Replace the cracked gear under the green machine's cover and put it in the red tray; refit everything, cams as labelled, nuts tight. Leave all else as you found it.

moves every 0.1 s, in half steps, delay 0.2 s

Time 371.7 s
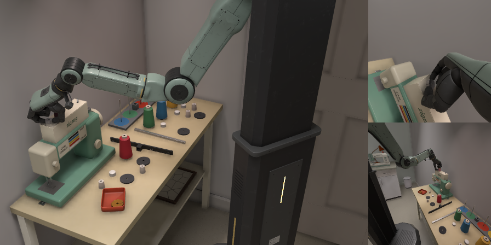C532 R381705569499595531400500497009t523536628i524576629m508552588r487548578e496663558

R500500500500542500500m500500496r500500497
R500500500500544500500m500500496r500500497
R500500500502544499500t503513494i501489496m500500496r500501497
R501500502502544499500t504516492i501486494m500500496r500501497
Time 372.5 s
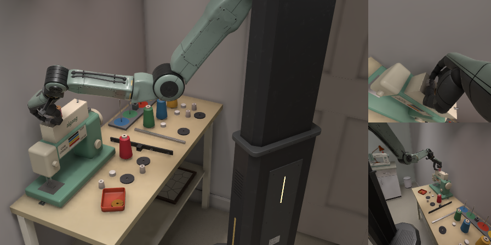C532 R381705569515595527414499551008t519537628i524575629m508552578r487549570e486656552

R501498502500524500500t505525486i504478488r500502499
R502498501500508500500t506526486
hold
hold
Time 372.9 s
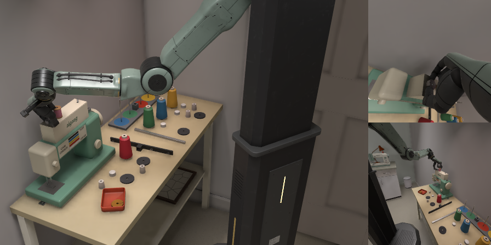C532 R381705569522595522430499572009t520537628i524575629m508554576r487551568e479649549

R501500502499502498500t504519491i502484492
R501500502499504498500t501506498i500495498
Rt500499500i499500500
Ri499501500
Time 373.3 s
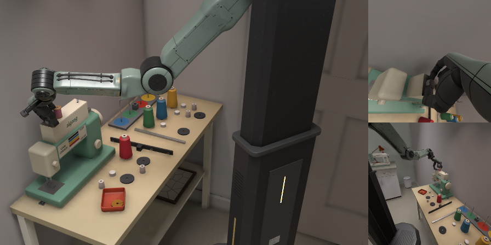C532 R381705569522595522431499572009t522537629i526575629m508554576r487552568e478649549

R501500502498502501500t500499500
Ri500501500
Rt500497500i500503500
Rt500495500i500505500
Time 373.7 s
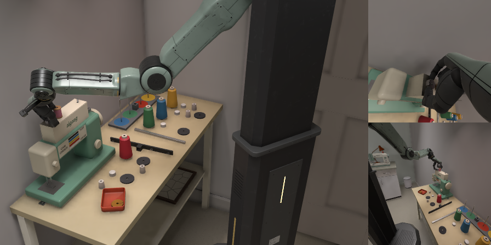C532 R381705569522595521432500573011t521535629i525577630m508554576r487552568e478649549

Ri500504500
Ri500501500
R502500499500490500500t500500499
R502500499500474500500
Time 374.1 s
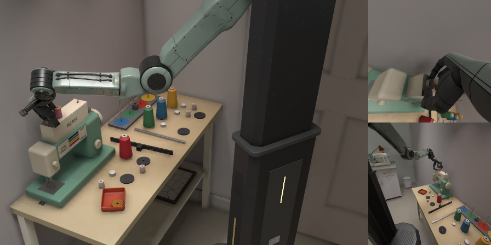C532 R381705569522595521432500573018t521531629i525581630m508554576r487552568e478649549

R502500499500458500500m500499502r500499502
R500500500500444500500t501501500i499501500m500499505r500498504
R501500502500438500500m500499504
R502500501500436500500m500499505r500499504
